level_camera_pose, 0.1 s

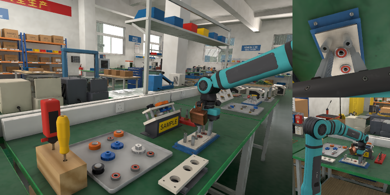R 290 308 788, 0 100 0, 75 0 -67, 37. Camera 340, 1 19 98, 100 -4 0
R573577447500600500575500433037

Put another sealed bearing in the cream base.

R572576447500600500575500433044
